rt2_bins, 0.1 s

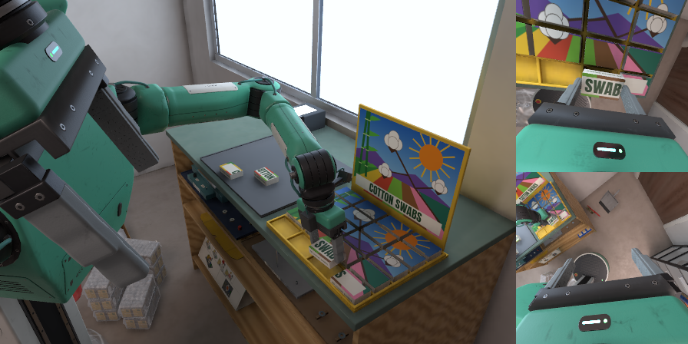R 408 -299 520, 35 19 -92, 30 -95 -8, 110. L 562 173 67, 16 -1 -99, 63 -77 12, 74. Base. Camera 537 -505 673, -15 84 -51, 99 15 -5

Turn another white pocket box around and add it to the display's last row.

0 128 128 128 128 128 128 0 128 128 124 129 128 128 88 128 128 128
